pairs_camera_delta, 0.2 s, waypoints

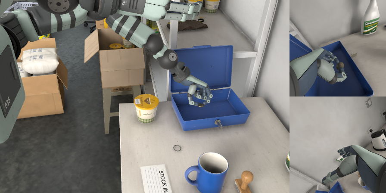R 53 -188 510, 59 -38 72, 79 48 -39, 81, tips 13 -10 103, 18 89 104, 3 90 105, -11 90 102. L 200 32 1023, 13 99 6, -95 14 -27, 11, tips 14 -22 91, 14 -53 93, 5 -38 54, -8 -35 49. Camera 680, 1 -82 -57

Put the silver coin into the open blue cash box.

R: position x=+0 y=+0 z=+0 | L: position x=+0 y=+15 z=+10 grip=-11 thumb thumb_x=+0 thumb_y=-4 thumb_z=-2 index index_x=+1 index_y=+6 index_z=-3 middle middle_x=+0 middle_y=+0 middle_z=+0 ring ring_x=+0 ring_y=+0 ring_z=+0
